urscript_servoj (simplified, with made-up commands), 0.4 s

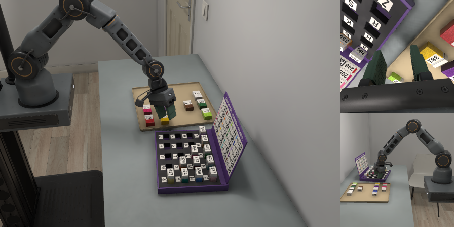R joints 15 38 101 -29 25 -31, 558 -169 84, 24 -27 -93, -61 71 -36, 43. Torso joints 525. Base. Camera 383 -1138 804, 15 79 -59, 98 -18 2
servoj([0.2536, 0.6719, 1.7659, -0.4977, 0.4415, -0.5408])
rq_move(137)
set_torso([0.525])
set_base([0.000, 0.000, 0.0000])

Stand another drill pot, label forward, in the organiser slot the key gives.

servoj([0.1368, 0.6533, 1.8335, -0.7423, 0.5902, -0.4797])
set_base([0.000, 0.000, 0.0002])
